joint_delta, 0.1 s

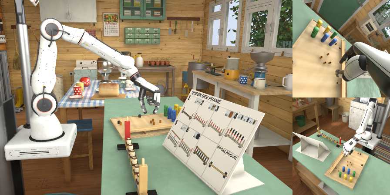R joints -15 3 117 -52 40 41, 611 60 101, -3 -16 -99, 98 -17 0, 15, tips 22 41 177, 22 93 178, 9 62 106, -14 57 94, -30 55 85. Torso joints 397. Base. Camera 386 -1229 486, 15 96 -23, 99 -15 1

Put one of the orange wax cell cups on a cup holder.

R455548472453529576499t500500500i500500500m500500500r500501499l501500500 B500500500
